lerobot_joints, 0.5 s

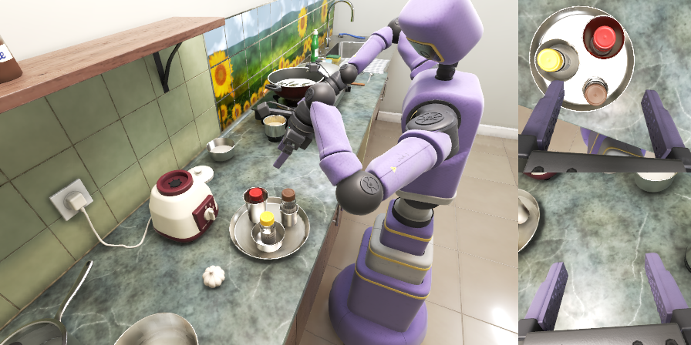R joints 142 47 -147 126 28 -15 -91, 416 -79 224, 64 55 -54, 64 -76 -1, 68. L joints 74 67 -42 125 -110 106 61, 368 253 251, 49 14 -86, 27 -96 0, 68. Torso joints 356. Camera 129 785 654, 39 -68 -62, -89 -45 -7
{"right_j1.pos": 142.0, "right_j2.pos": 47.3, "right_j3.pos": -146.7, "right_j4.pos": 125.7, "right_j5.pos": 27.7, "right_j6.pos": -15.3, "right_j7.pos": -91.2, "right_grip.pos": 100, "left_j1.pos": 74.4, "left_j2.pos": 66.8, "left_j3.pos": -41.7, "left_j4.pos": 124.9, "left_j5.pos": -109.8, "left_j6.pos": 106.4, "left_j7.pos": 61.3, "left_grip.pos": 100, "t1.pos": 356.0}

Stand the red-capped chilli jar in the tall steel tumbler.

{"right_j1.pos": 140.9, "right_j2.pos": 47.6, "right_j3.pos": -146.2, "right_j4.pos": 125.6, "right_j5.pos": 27.0, "right_j6.pos": -15.7, "right_j7.pos": -91.2, "right_grip.pos": 100, "left_j1.pos": 74.7, "left_j2.pos": 67.3, "left_j3.pos": -42.1, "left_j4.pos": 125.5, "left_j5.pos": -109.1, "left_j6.pos": 106.3, "left_j7.pos": 61.8, "left_grip.pos": 100, "t1.pos": 358.9}
